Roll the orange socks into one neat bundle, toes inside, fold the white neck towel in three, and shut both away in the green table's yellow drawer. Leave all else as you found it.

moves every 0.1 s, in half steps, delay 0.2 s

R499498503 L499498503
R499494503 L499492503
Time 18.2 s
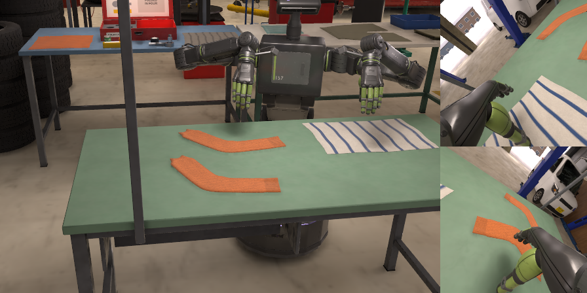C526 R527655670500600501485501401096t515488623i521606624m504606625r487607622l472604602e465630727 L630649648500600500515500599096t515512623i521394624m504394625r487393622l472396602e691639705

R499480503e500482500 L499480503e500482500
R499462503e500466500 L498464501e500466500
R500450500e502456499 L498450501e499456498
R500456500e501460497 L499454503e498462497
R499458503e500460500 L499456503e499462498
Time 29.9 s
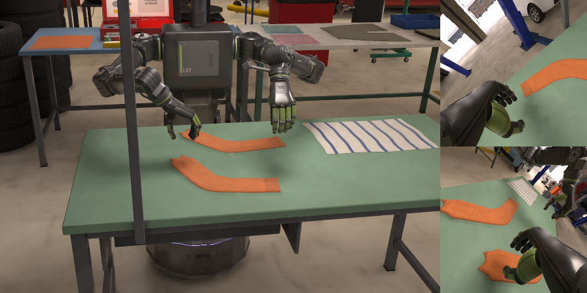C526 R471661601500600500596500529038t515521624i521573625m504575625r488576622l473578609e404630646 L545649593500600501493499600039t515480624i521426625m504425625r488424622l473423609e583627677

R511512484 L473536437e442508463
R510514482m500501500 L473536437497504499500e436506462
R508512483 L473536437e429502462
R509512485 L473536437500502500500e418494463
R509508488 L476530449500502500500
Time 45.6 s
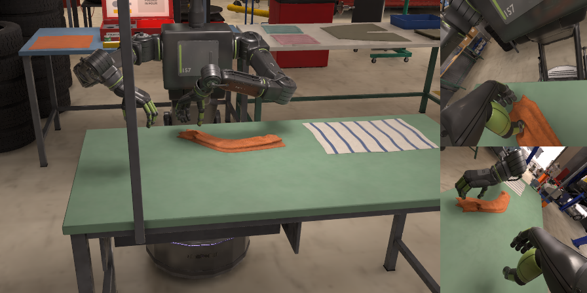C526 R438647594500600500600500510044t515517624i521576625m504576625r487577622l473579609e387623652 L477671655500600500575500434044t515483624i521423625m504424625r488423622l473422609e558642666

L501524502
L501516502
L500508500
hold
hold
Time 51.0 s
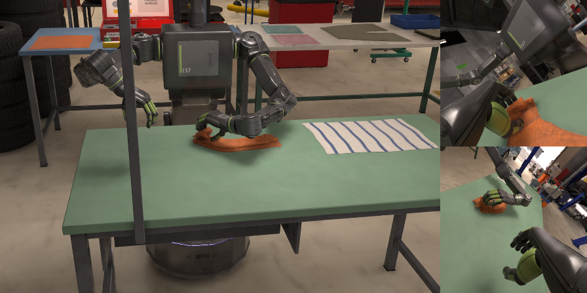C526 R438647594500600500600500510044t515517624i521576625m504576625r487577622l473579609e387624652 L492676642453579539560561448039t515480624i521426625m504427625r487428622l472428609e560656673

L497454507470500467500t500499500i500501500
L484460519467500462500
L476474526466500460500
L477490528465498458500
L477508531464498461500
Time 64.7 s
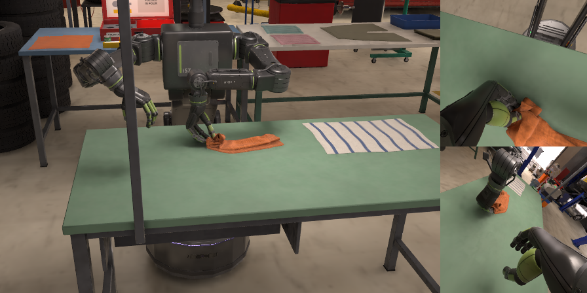C526 R438647594500600500600500510044t515517624i521576625m504576625r487577622l473579609e387624652 L493680639558579479574438474004t515466626i521446626m504447626r487452622l472449610e553629661

L535452495510478543500t504462485i498516493m502509494
L542456495509478544500t506452476i497522489m502512492
L548464494507478545500i495522489
L554472492507478545500i493520490e579522559
L560482494504478545500i496522489
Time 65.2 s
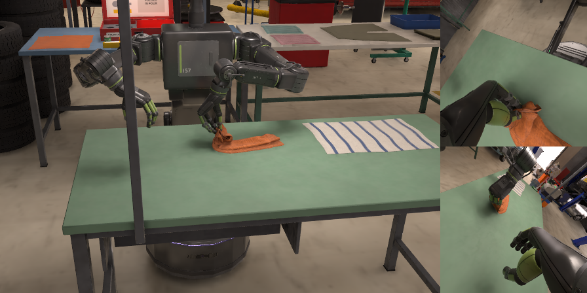C526 R438647594500600500600500510044t515517624i521576625m504576625r487577622l473579609e387624652 L500669638529595494594470485001t515464626i526449626m505447627r487453622l472451610e571632669

L560490494502478546500t507457477
L558500495500480545500i497523489
L554508497500480545500
L550516497497478544500
L543522497494478544500
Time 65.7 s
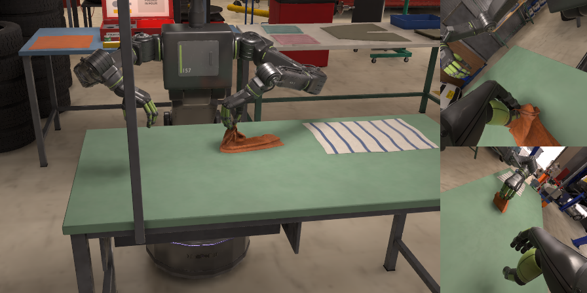C526 R438647594500600500600500510044t515517624i521576625m504576625r487577622l473579609e387624652 L513665636487599498599513505000t513462626i522448626m504446628r487453622l472451610e591640688

L533530501492478545500
L527532502491478543500e517536572
L518528503492482536500
L510520501492488526500
L503512501496494512500
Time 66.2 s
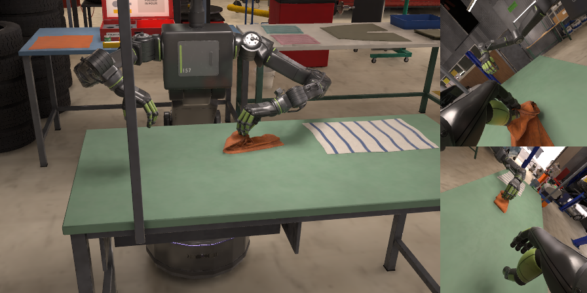C526 R438647594500600500600500510044t515517624i521576625m504576625r487577622l473579609e387624652 L523671635450586486583552522000t513461625i522447626m504445628r487453622l472451610e599650711

hold
L498498501500500500500
hold
hold
L499500503
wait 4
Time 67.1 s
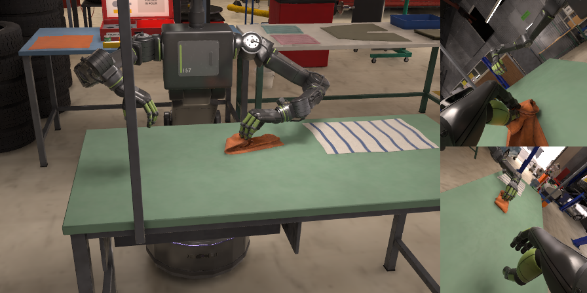C526 R438647594500600500600500510044t515517624i521576625m504576625r487577622l473579609e387624652 L524674635442579480575562524000t512461625i522447626m504445628r487453622l472451610e599654716

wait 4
Lt507461480i497522490m500515492r500499500l500499500
L501496502t505479490i498508495m500504495r500492500l498492501
L502494503t503505498i499490500m500488499r499482500l499484501
L505494504t503518499i500483500m502484498r499477500l500476500
L508492505t503522500i500482499m502484498r500482500l501483499
L509490504i500486499m501491499
L511484507502500496500t500507500i500495499r501496500l501496499
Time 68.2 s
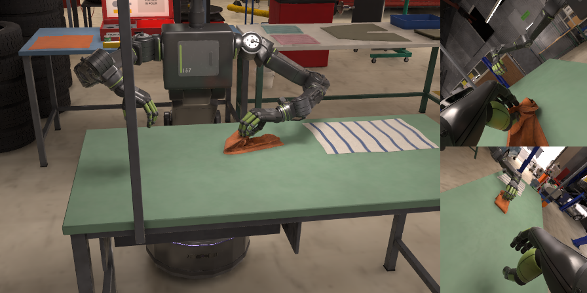C526 R438647594500600500600500510044t515517624i521576625m504576625r487577622l473579609e387624652 L525674635442579480575562524019t515468624i521435626m503433626r486434622l471432610e599654716

L514476508504502488500t500501500
L513462506506506475500m500501500
L507452503509510461500t500499500i500501500
L490452499512516450500
L471460495511522446500
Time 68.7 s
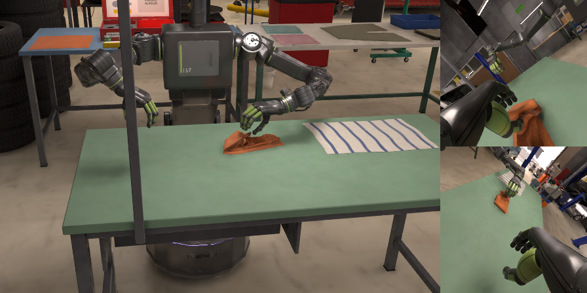C526 R439647595500600500600500510044t515517624i521576625m504576625r487577622l473579609e387624652 L529667636452586485583551524037t515480624i521427625m504427625r487427622l472425609e602648715

L454476498507526446500
L443492503503528448500
L434506511502530450500
L430512513501530452500e431468411
L442512513499526461500
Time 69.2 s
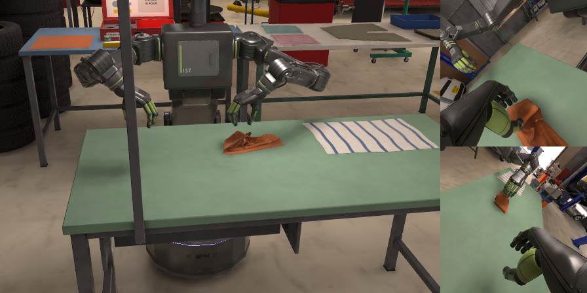C526 R438647594500600500600500510044t515517624i521576625m504576625r487577622l473579609e387624652 L520662636496600498600504505036t515479624i521428625m504428625r487427622l472425609e594638692

L459510509499520472500
L481506507499510487500
L495500503
hold
hold
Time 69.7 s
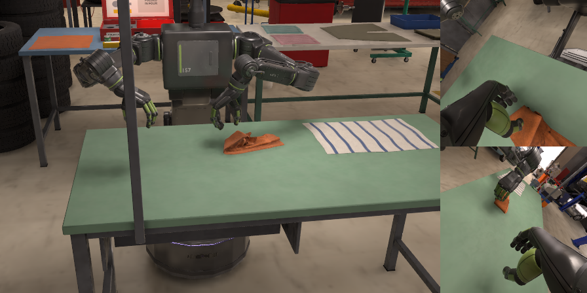C526 R438647594500600500600500510044t515517624i521576625m504576625r487577622l473579609e387623652 L509665638523597497597477488036t515479624i521428625m504428625r487427622l472425609e579632675

L501510497
L499524491500502500500
L497540483
L497548480
L498546485
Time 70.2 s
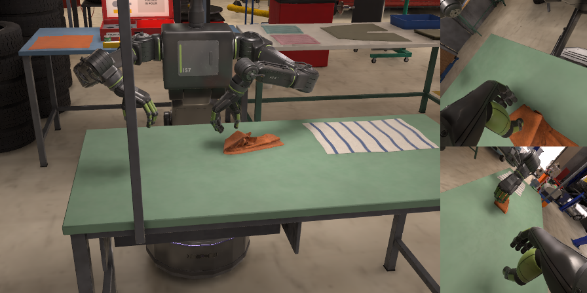C526 R438647594500600500600500510044t515517624i521576625m504576625r487577622l473579609e387623652 L509669637522597496597477487036t515479624i521428625m504428625r487427622l472425609e579633675

L499538494
L501526497
L501516502
L501506502
L501502502t500499501
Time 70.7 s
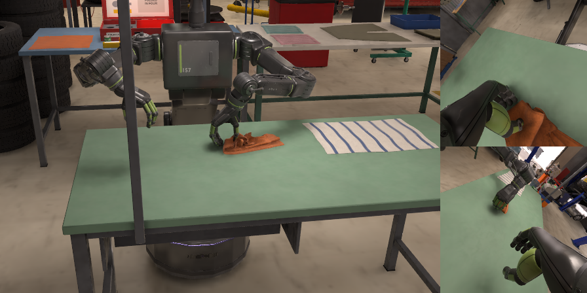C526 R438647594500600500600500510044t515517624i521576625m504576625r487577622l473579609e387623652 L509679633523597496596477487036t515479624i521428625m504428625r487427622l472425609e577639675

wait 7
Lt500500499
hold
hold
L501498502500500493500t500498500i500502500m500502500r500503500l500503500
L501498502499500487500t500496500i500505500m500505500r500506500l500505500
L501498502497500483500l500505500
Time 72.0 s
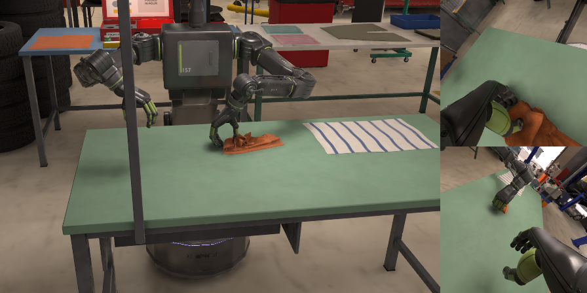C526 R438647594500600500600500510044t515517624i521576625m504576625r487577622l473579609e387623652 L509680633523597496596477487036t515479624i521428625m504428625r487427622l472425609e577639675

L501498502497500483500t500496500i500505500m500505500r500506500l500505500
L503498501497500483500t500497500i500505500m500505500r500506500l500505500
L503498501498500482500t500497500m500505500r500506500l500505500
L501500502498500482500t500497500i500505500m500505500r500506499l500505500
L502500503496500482500t500496500i500505500m500505500r500506499l500505500
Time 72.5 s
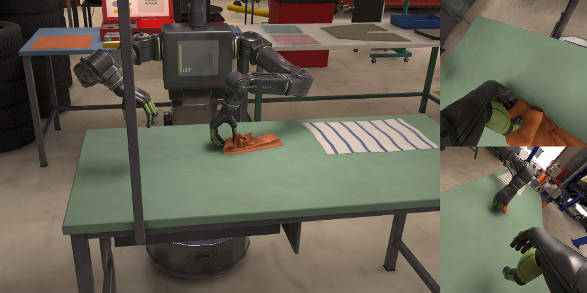C526 R438647594500600500600500510044t515517624i521576625m504576625r487577622l473579609e387623652 L510680633535594495593465487026t515475624i521433625m504434625r487434622l472431609e573636672

L504500502496500482500i500505500m500505500r500506500l500505500
L503502501497500483500t500496500i500505500m500505500r500505500l501505500
L503502501498500482500t500496500i500505500m500505500r500505500l501505500
L504502502498500482500t499496500i500505500m500505500r500506500l500505500
L504502502497500483500t499495500i500506500m500505500r500505500l500505500
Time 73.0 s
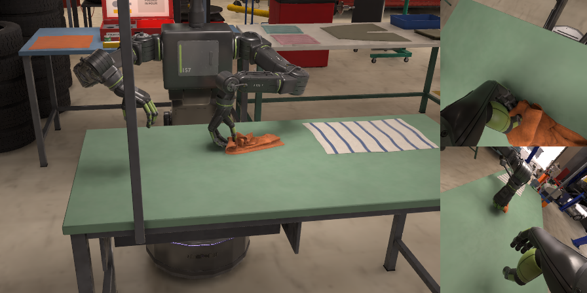C526 R438647594500600500600500510044t515517624i521576625m504576625r487577622l473579609e387623652 L511680633551586493585449489014t515470624i521441625m504441625r487443622l472439609e569634669

L504500502496500486500t500495500i500506500m500505500r500505500l500505500
L507488500500494500500t500494500i500506499m500505500r500504500l500505500e504488500
L510474501501490516500t500492499i500507498m500506499l500505500
L518460503503484531500t500495499i500504499m500502499
L526452505502480541500t502481494i499511496m500505497
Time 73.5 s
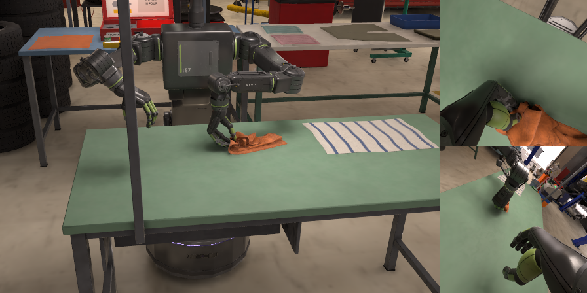C526 R438647594500600500600500510044t515517624i521576625m504576625r487577622l473579609e387624652 L512680633562578492577437490005t515467625i521446626m504448626r487451622l472446609e566631666

L536452506500476545500t504467486i497519492m501509495
L543456509500476545500t505458479i496524488m501512493
L550464512498476546500
L552472512495476545500m500513493
L556482515494478544500i496525488
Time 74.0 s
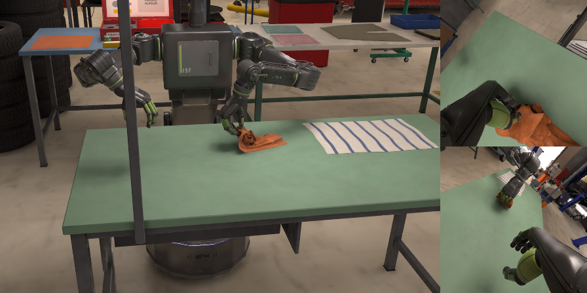C526 R438647594500600500600500510044t515517624i521576625m504576625r487577622l473579609e387624652 L518669634530595501595470507002t515465625i523448626m505448626r487452622l472451609e583632678

L558490514491478543500
L556498515490476544500m504514493
L554506516488476545500e551508612
L547514515485478544500e540500607
L541522512482478544500i497527487
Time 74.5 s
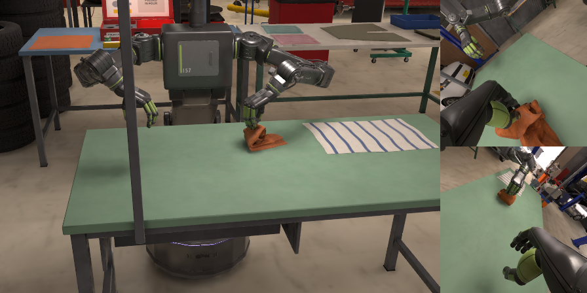C526 R438647594500600500600500510044t515517624i521576625m504576625r487577622l473579609e387624652 L532665637489599496595512529001t513464625i521446627m501448627r487452622l472451609e601638703

L532528510481476542500
L524530509480476540500
L514526508482482532500
L509522506488486522500
L502512503493492511500
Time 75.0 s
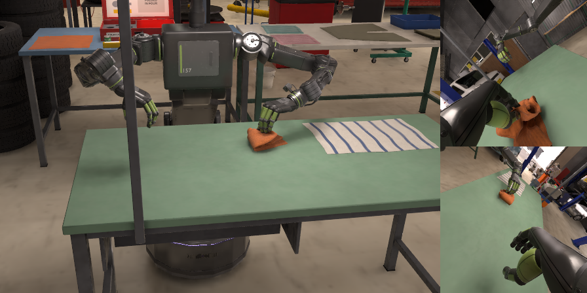C526 R439647595500600500600500510044t515517624i521576625m504576625r487577622l473579609e387624652 L541671640455585473574552542001t513463625i522447627m501448627r487452622l472451609e608638729

hold
L498498501
hold
hold
hold
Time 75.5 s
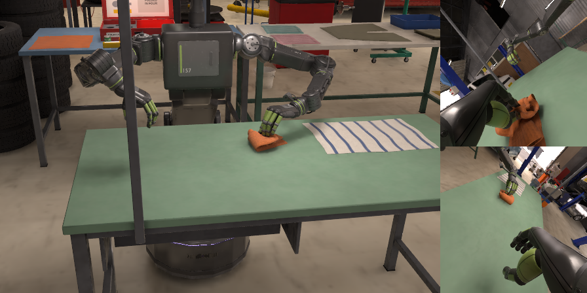C526 R439647594500600500600500510044t515517624i521576625m504576625r487577622l473579609e387624652 L543674640449579465566562543001t513463625i522447627m501448627r487452622l472451609e608639734

L497498502
hold
L497498502
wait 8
L498496501
L499496503t505469485i497519491m504509494r500496500l499496501
L502494503t503492496i499501498m503495498r500487500l498486501
L505494504t501511499i499485499m502487498r499476501l499480501
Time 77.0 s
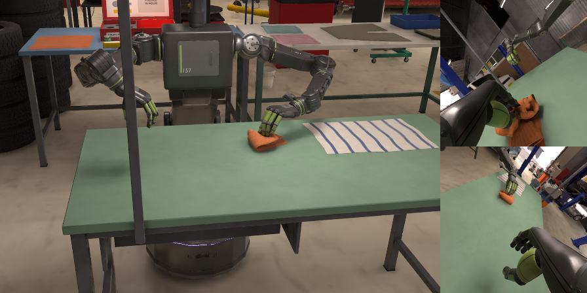C526 R438647594500600500600500510044t515517624i521576625m504576625r487577622l473579609e387624652 L542674640449579465566562543001t513463625i522447627m501448627r487452622l472451609e608639734

L506492506t500517500i498482499m501483498r500483500l501479499
L507490507t501520501i498481499m501484499r501492499l502487499e501498509
L511484510502500496500t500511501i499491499m500491500r501495499l502493499e502492511
L512478511506500491500t500503500e505476504
L511462510512506478500t500499500i500501500l500499500e507466493
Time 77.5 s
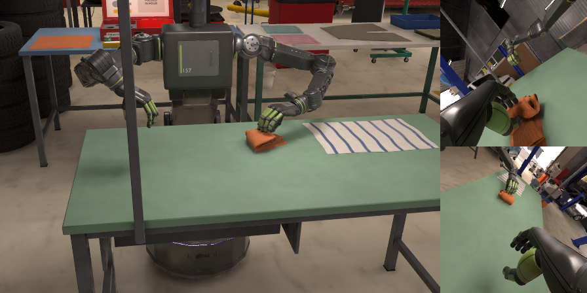C526 R438647594500600500600500510044t515517624i521576625m504576625r487577622l473579609e387624652 L544672641449579465566562543032t515476624i522429626m504430625r487431622l472428610e608638735

L506450506519510467500t500498500e505474474
L491450496523514457500e495502439
L474456488524516452500i500501500e482522398
L459470483523518450500e469524374
L447486483521522450500
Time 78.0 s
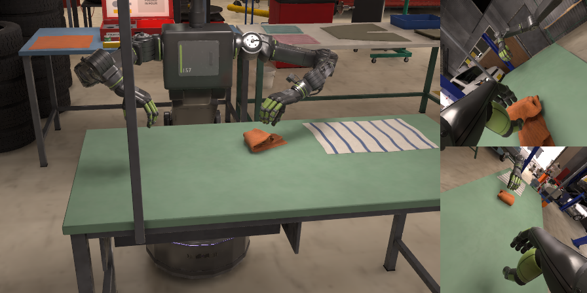C526 R439647595500600500600500510044t515517624i521576625m504576625r487577622l473579609e387624652 L545663643466592480581539545037t515479624i521427625m504427625r487427622l472425609e609634730

L435500486516526450500
L430508489514526451500
L442510494511522460500
L458508498509516473500
L479504501505510485500
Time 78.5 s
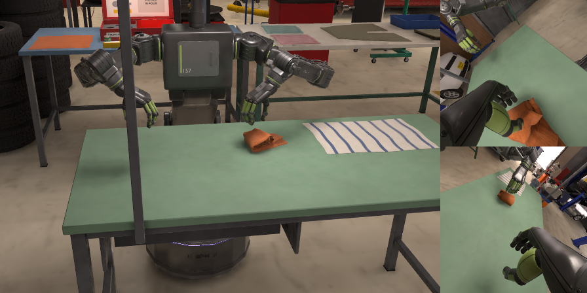C526 R438647594500600500600500510044t515517624i521576625m504576625r487577622l473579609e387624652 L532661639509600501595491528036t515479624i521428625m504427625r487427622l472425609e596637695

hold
hold
hold
hold
hold
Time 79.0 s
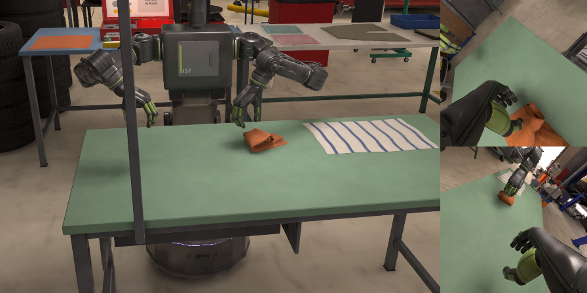C526 R438647594500600500600500510044t515517624i521576625m504576625r487577622l473579609e387624652 L527662638523597504595477520036t515479624i521428625m504427625r487427622l472425609e590635686

L499514498
L499530494
L501546490501498502500
L502556487
L503554489498498501500
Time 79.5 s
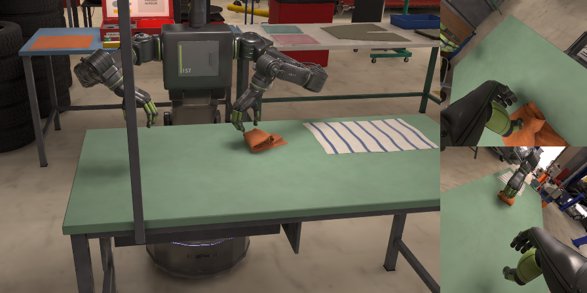C526 R438647594500600500600500510044t515517624i521576625m504576625r487577622l473579609e387624652 L527667637522597504595477520036t515479624i521428625m504427625r487427622l472425609e590637686

L500544493
L499532498
L498520501
hold
L501504502
